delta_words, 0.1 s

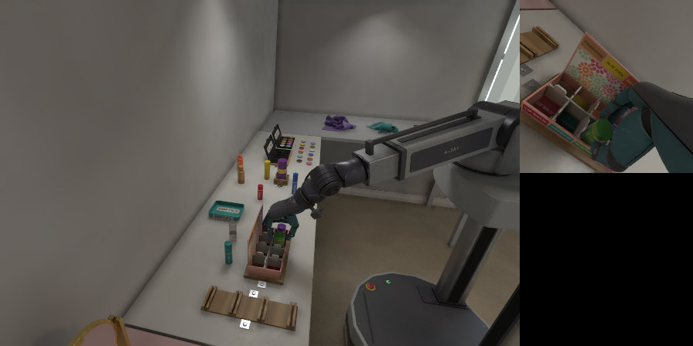R 72 543 645, 0 100 1, -98 0 21, 36, tips 15 22 121, 24 73 123, 6 74 123, -9 31 77, -18 32 68. Base. Camera 1391, 1 46 89, 100 -2 0

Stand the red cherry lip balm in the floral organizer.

R right 0 open 1t500500500i500501500m500499500r500500500l501500502 B500500500
